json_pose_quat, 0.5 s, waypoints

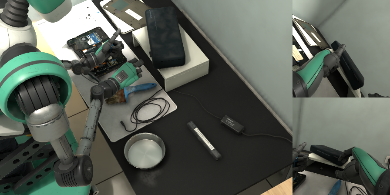R 533 52 146, 57 48 -67, 79 -7 61, 32, tips 15 23 125, 24 70 125, 6 70 125, -10 40 66, -21 39 59. L 568 173 129, 80 -61 2, -60 -80 -3, 0, tips 67 -95 80, 23 -42 60, 6 -41 60, -12 -35 48, -29 -43 57. Camera 126 -988 1412, 24 56 -79, 88 -47 -6
{"right": {"position": [0.533, 0.052, 0.146], "rotation": [0.054, 0.610, 0.680, 0.404], "gripper": 0.032, "thumb": [0.015, 0.023, 0.125], "index": [0.024, 0.070, 0.125], "middle": [0.006, 0.070, 0.125], "ring": [-0.010, 0.040, 0.066], "little": [-0.021, 0.039, 0.059]}, "left": {"position": [0.568, 0.173, 0.129], "rotation": [0.220, 0.659, -0.232, 0.681], "gripper": 0.000, "thumb": [0.067, -0.095, 0.080], "index": [0.023, -0.042, 0.060], "middle": [0.006, -0.041, 0.060], "ring": [-0.012, -0.035, 0.048], "little": [-0.029, -0.043, 0.057]}}

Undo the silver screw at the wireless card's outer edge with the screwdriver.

{"right": {"position": [0.534, 0.053, 0.146], "rotation": [0.053, 0.610, 0.680, 0.403], "thumb": [0.015, 0.023, 0.124], "index": [0.024, 0.069, 0.125]}, "left": {"position": [0.571, 0.180, 0.119], "rotation": [0.182, 0.669, -0.179, 0.698], "thumb": [0.065, -0.096, 0.079], "index": [0.023, -0.045, 0.056], "middle": [0.005, -0.044, 0.056], "ring": [-0.012, -0.038, 0.047], "little": [-0.029, -0.044, 0.056]}}
